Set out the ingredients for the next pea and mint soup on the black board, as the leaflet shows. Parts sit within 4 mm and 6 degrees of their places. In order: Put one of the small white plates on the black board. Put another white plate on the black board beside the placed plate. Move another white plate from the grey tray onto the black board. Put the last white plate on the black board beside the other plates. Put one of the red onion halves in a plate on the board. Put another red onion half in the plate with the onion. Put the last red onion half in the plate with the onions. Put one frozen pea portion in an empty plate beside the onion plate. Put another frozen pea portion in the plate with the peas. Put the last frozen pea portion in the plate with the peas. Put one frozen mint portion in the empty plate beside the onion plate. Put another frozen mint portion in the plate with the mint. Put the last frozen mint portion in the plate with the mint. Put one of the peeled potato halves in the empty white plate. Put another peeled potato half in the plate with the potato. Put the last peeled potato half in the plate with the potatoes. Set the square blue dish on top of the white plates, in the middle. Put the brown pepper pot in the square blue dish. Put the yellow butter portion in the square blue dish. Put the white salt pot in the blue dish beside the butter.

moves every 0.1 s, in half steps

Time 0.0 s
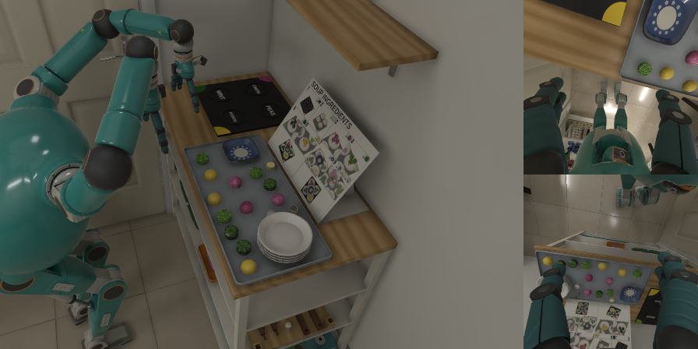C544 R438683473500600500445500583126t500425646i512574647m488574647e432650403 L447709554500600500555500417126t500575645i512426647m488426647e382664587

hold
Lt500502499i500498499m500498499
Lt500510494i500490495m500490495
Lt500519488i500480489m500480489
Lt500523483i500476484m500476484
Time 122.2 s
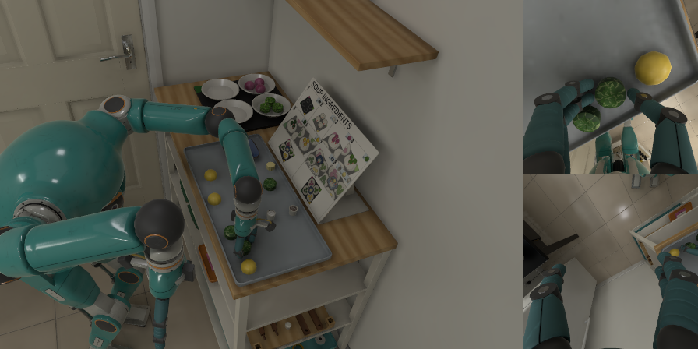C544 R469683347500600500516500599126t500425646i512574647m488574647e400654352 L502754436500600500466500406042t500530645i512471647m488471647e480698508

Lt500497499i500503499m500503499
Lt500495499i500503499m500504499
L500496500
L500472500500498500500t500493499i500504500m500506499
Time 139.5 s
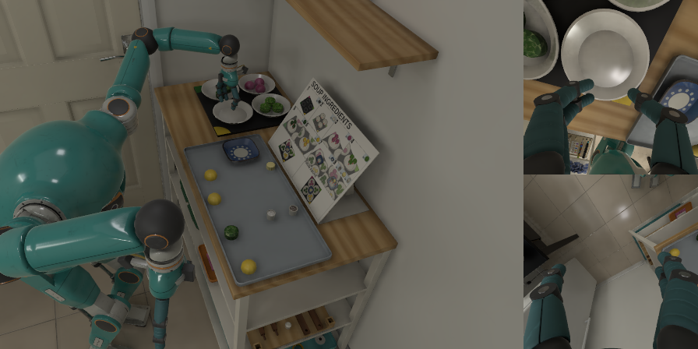C544 R469683347500600500516500599126t500425646i512574647m488574647e400654352 L483735586500600501558500419047t500533645i512469647m488468647e408683597

L511500386498498499500
L510500387
L510500387497498501500
L510500387
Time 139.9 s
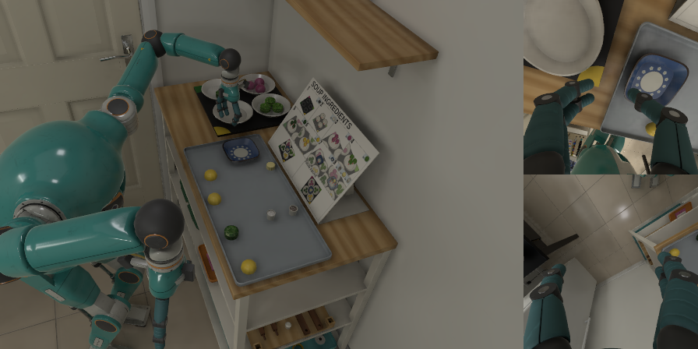C544 R469683347500600500516500599126t500425646i512574647m488574647e400654352 L484735561500600500559500419047t500533645i512469647m488468647e417684596

L510500387498498499500
L511500386
L511500386498498499500
L511500386
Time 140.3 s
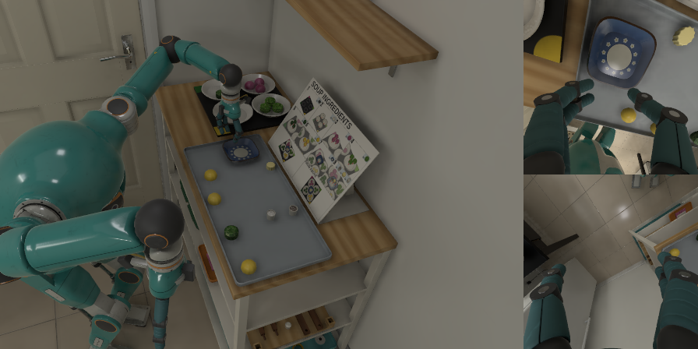C544 R469683347500600500516500599126t500425646i512574647m488574647e400654352 L486735537500600500560500420047t500533645i512469647m488468647e433686592

L510500387500498500500e587504455
L510500387500498500500e585500448
L511500386498498499500e584500439
L511502386
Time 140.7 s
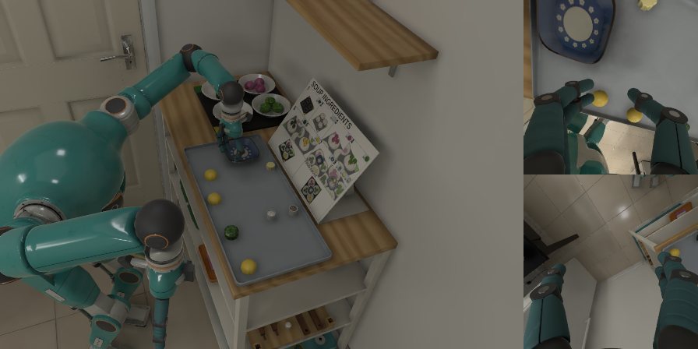C544 R469683347500600500516500599126t500425646i512574647m488574647e400655352 L488735516500600500561500421047t500533645i512469647m488468647e451686580

L510500387498498499500
L510500387
L511500386498498499500
L509500385500498500500e559496406
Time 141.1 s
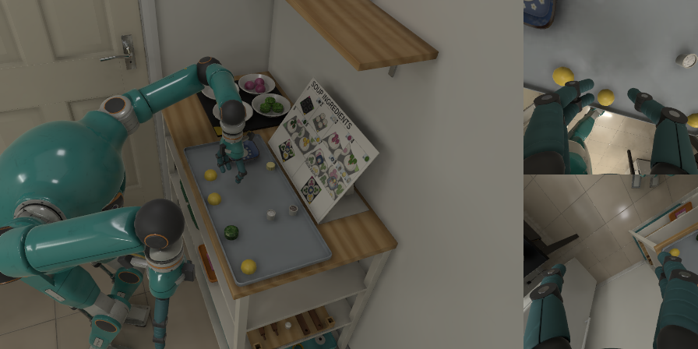C544 R469683347500600500516500599126t500425646i512574647m488574647e400655352 L490735489500600500562500422047t500533645i512469647m488468647e467687562

L508500387500498500500e550492401
L510500387
L510502387498498499500
L509504391
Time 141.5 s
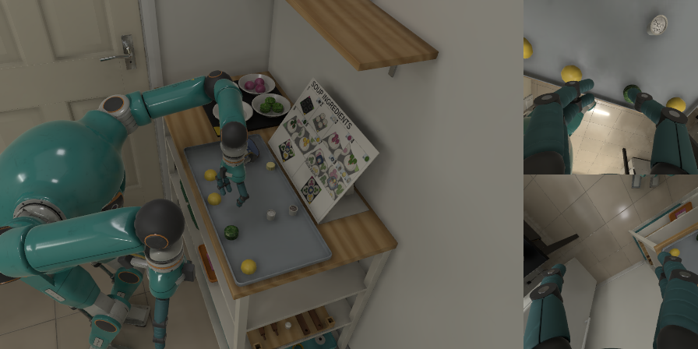C544 R469683347500600500516500599126t500425646i512574647m488574647e400654352 L492735464500600500563500423047t500533645i512469647m488468647e477687540

L508510399498498499500
L507518416
L504530444
L503534473
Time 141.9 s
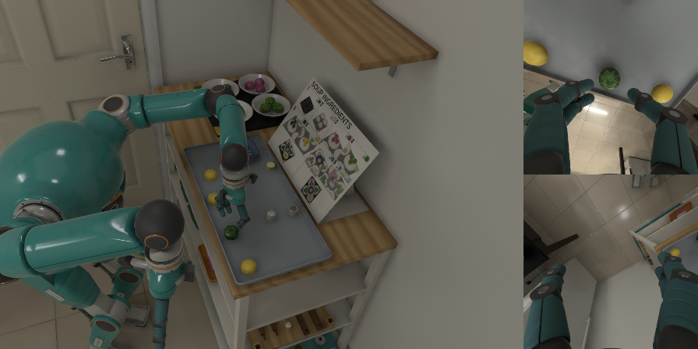C544 R469683347500600500516500599126t500425646i512574647m488574647e400654352 L492740449500600500564500423047t500533645i512469647m488468647e480689523

L503524492
hold
hold
hold
L497518503t500504500i500495500m500495500
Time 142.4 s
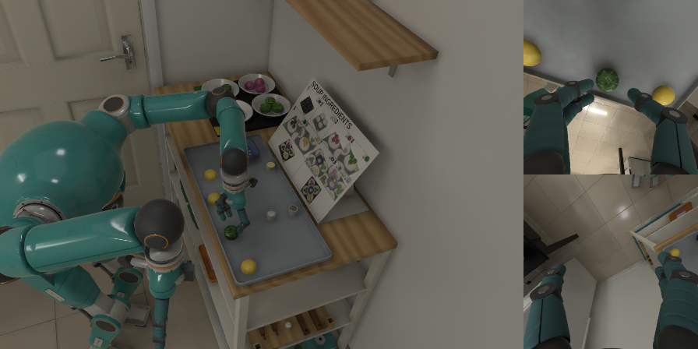C544 R469683347500600500516500599126t500425646i512574647m488574647e400654352 L493742448501600500564499423047t500533645i512469647m488468647e480690522

L496536507500498500500t500506500i500493500m500494500
L496548507i500494500m500494500
L496546505
L497540501502500501500
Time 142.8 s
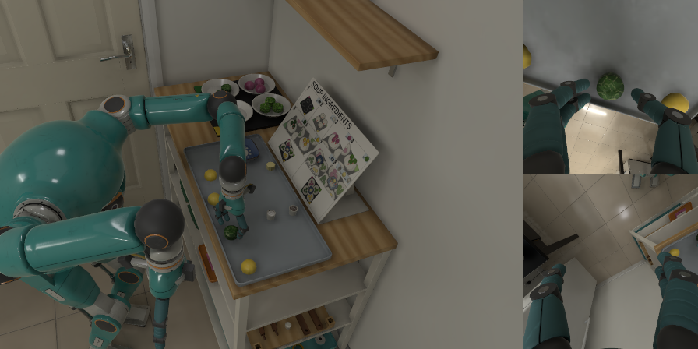C544 R469683347500600500516500599126t500425646i512574647m488574647e400654352 L492751450500600500565499424059t500538645i512462647m488463647e481695524

L500530500
L500516500e500500500
hold
hold
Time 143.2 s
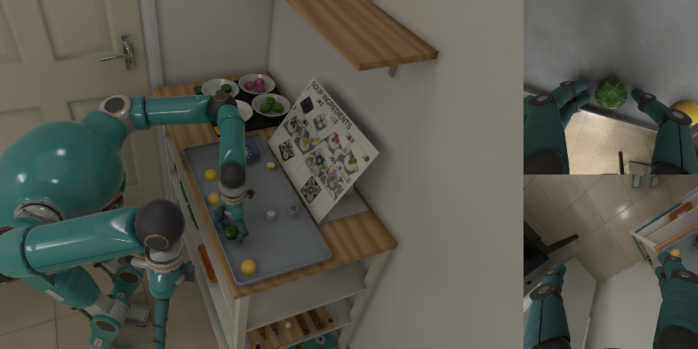C544 R469683347500600500516500599126t500425646i512574647m488574647e400654352 L492755450500600500565500424059t500539645i512462647m488462646e481696523

hold
Lt500496500i500504500m500504500
Lt500488500i500512500m500512500
Lt500488500i500512500m500512500
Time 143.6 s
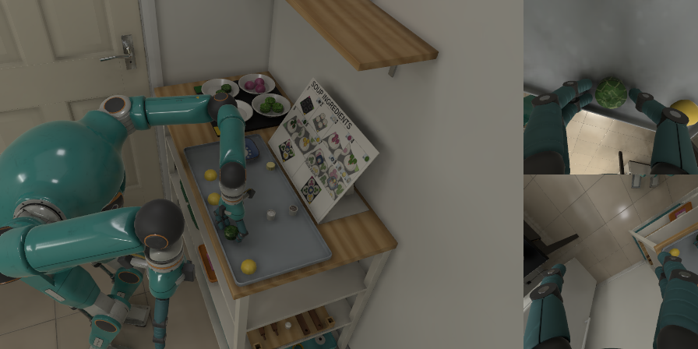C544 R469683347500600500516500599126t500425646i512574647m488574647e400654352 L492755450500600500565500424047t500532645i512468647m488468647e481696524

Lt500489500i500511500m500511500
Lt500497499i500503499m500503499
Lt500494498i500503499m500504499
L500496500i500503499
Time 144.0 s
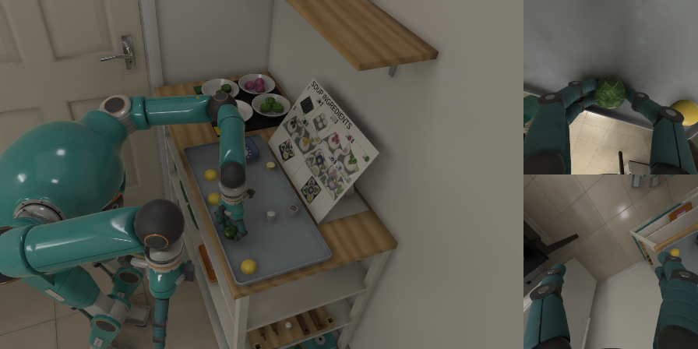C544 R469683347500600500516500599126t500425646i512574647m488574647e400654352 L492755450500600500565500424038t500528645i512473646m488472646e481696524

L500472500500498500500t500493498i500505499m500505499
L499444502500494500500t500494499
L496424518500484500500
L494418538500474500500m500506499
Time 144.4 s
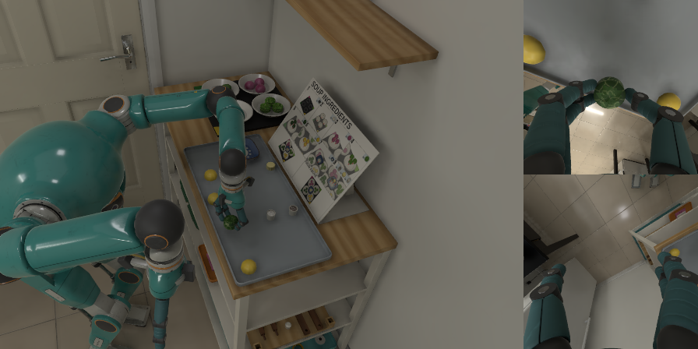C544 R469683347500600500516500599126t500425646i512574647m488574647e400654352 L491742452500600500571500429037t500527645i512473646m488473646e480691525

L490438568500470500500
L486464592499470502500
L486484605499470502500
L485494607500468500500
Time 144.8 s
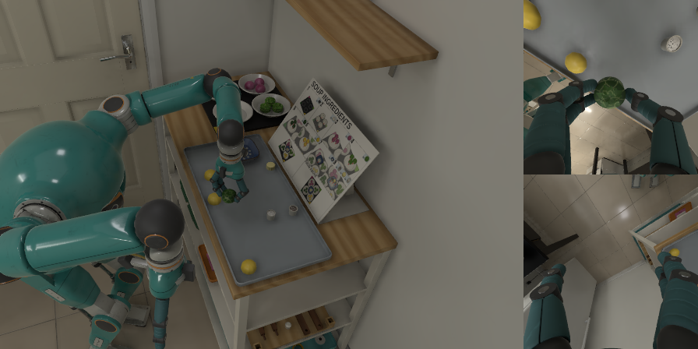C544 R469683347500600500516500599126t500425646i512574647m488574647e400654352 L489735472500600500585500447037t500527645i512473646m488473646e476686542

L485500609500468500500e457494602
L483500608502470501500e450492597
L483500608501470503500e443496595
L485500609499470502500e437500588
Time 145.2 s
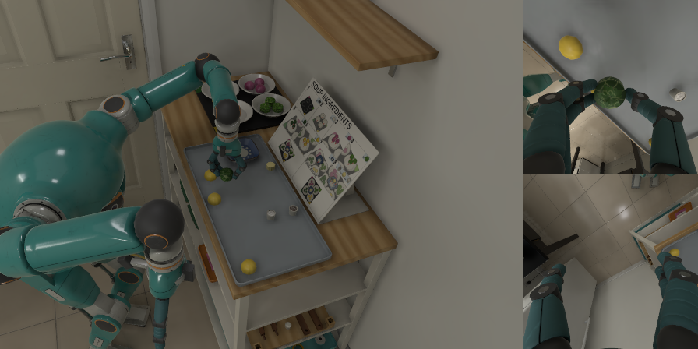C544 R469683347500600500516500599126t500425646i512574647m488574647e400654352 L485735495500600500595500468037t500527645i512473646m488473646e466685564

L485500609500470500500e426498587
L485500609502470501500e420494581
L483500608502470501500
L483500608502468501500
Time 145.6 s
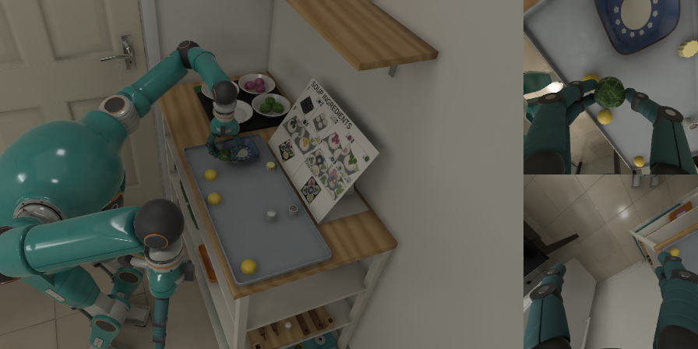C544 R469683347500600500516500599126t500425646i512574647m488574647e400654352 L482735518500600500600500490037t500527645i512473646m488473646e449684582

L485500609502468501500
L485500609500470500500
L483498608500470500500
L483498608502470501500
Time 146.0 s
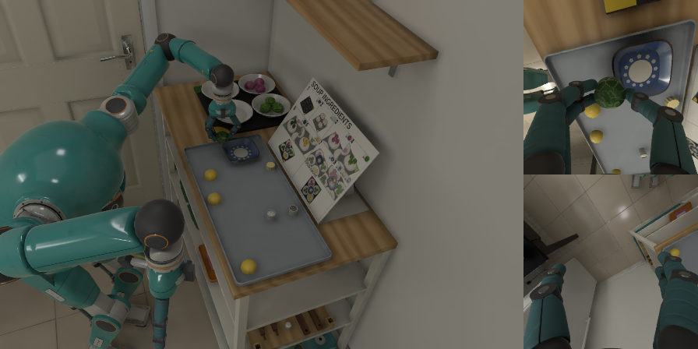C544 R469683347500600500516500599126t500425646i512574647m488574647e400654352 L479735539500600499599500510037t500527645i512473646m488473646e429684593

L485500609502470501500
L485500609502470501500
L483500608500468500500e426502513
L483500608500468500500e434504509
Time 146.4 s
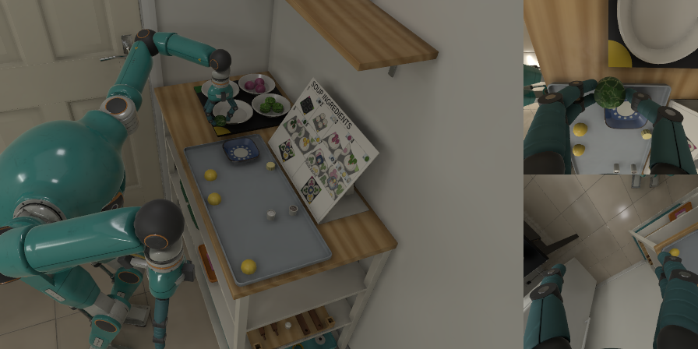C544 R469683347500600500516500599126t500425646i512574647m488574647e400654352 L476735565500600499593500536037t500527645i512473646m488473646e411684598

L483500608502470501500e444502504
L483500608502470501500e451500501
L483500606502470501500e458498499
L483500608502470501500e466498499
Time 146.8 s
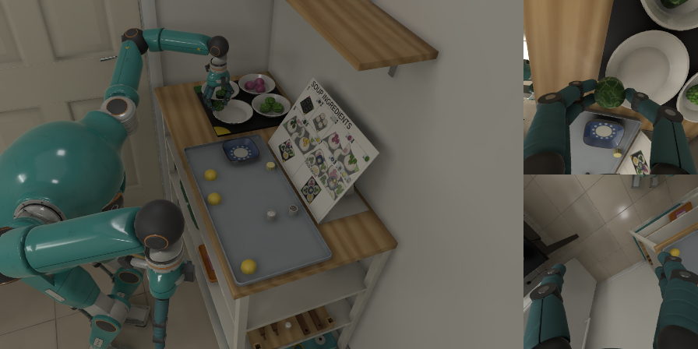C544 R469683347500600500516500599126t500425646i512574647m488574647e400655352 L473735585500600499585500553037t500527645i512473646m488473646e400684598

L483498608501470498500e473500499
L483500608501468498500
L483500606502468501500
L483500606502470501500
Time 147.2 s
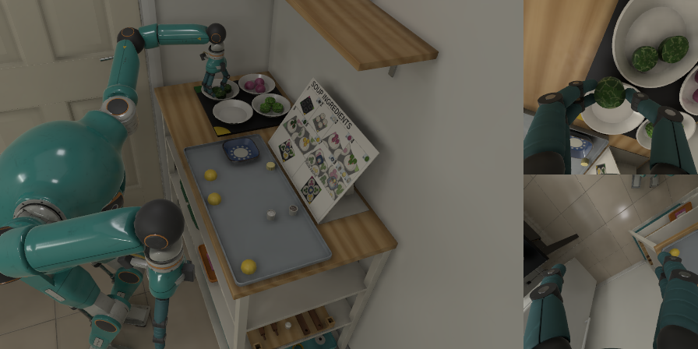C544 R469683347500600500516500599126t500425646i512574647m488574647e400654352 L469735611500600499568500573037t500527645i512473646m488473646e396683598

L483502606502470501500e510502501
L484504604502470501500e518504502
L485512594502472501500e522506503
L488522578503476499500
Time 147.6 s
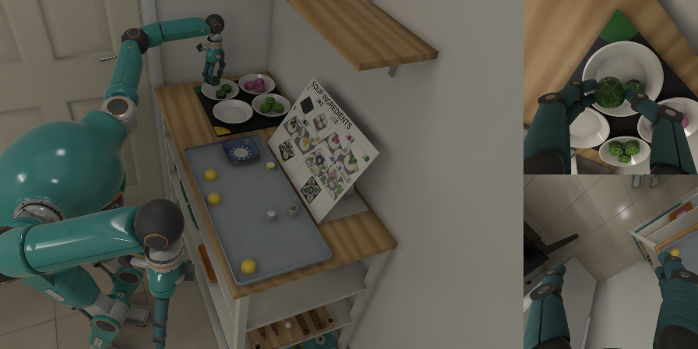C544 R469683347500600500516500599126t500425646i512574647m488574647e400654352 L466737632500600499551501586037t500527645i512473646m488473646e400684598

L494530549503482499500
L497534522502488501500
L498522506500492500500
L499508502
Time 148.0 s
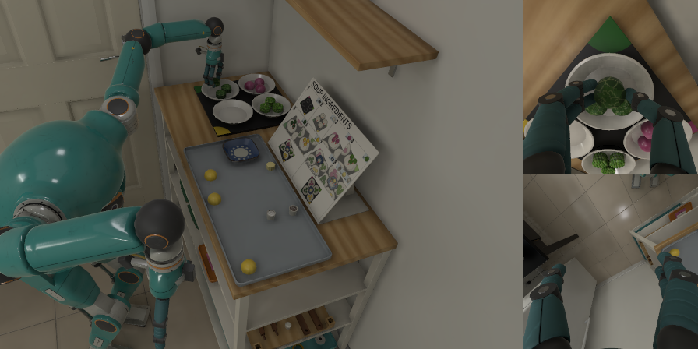C544 R469683347500600500516500599126t500425646i512574647m488574647e400654352 L466743637500600500543500590037t500527645i512473646m488473646e402685599

hold
hold
L499518497
L499536497
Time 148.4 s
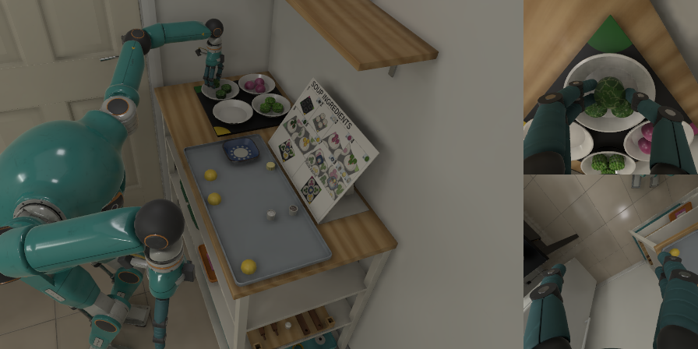C544 R469683347500600500516500599126t500425646i512574647m488574647e400654352 L466745637500600500543500590037t500527645i512473646m488473646e402685599

L498538499
L498530499
L498516499
hold
